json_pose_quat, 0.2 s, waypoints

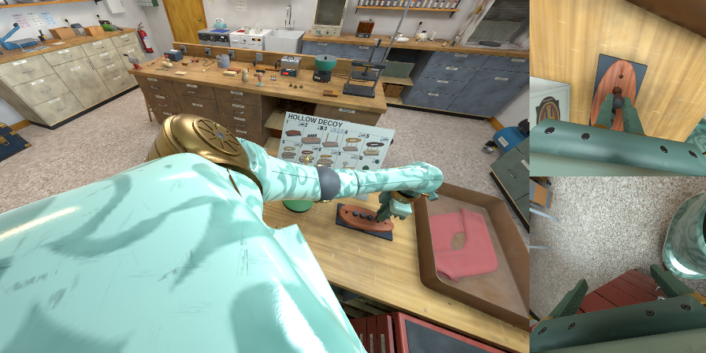R 16 -340 734, -37 -26 -89, 9 94 -31, 110. L 567 220 915, -1 0 -100, -65 -76 1, 18. Base. Head 69 48. Camera 62 73 1484, 24 62 -75, 93 -36 0
{"right": {"position": [0.016, -0.340, 0.734], "rotation": [0.180, -0.075, -0.970, 0.148], "gripper": 0.110}, "left": {"position": [0.567, 0.220, 0.915], "rotation": [0.001, 0.939, -0.344, -0.007], "gripper": 0.018}, "base": [0.000, 0.000, 0.000], "head": [1.207, 0.845]}

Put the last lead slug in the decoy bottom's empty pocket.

{"left": {"position": [0.570, 0.220, 0.906], "rotation": [0.000, 0.938, -0.345, -0.004], "gripper": 0.001}}
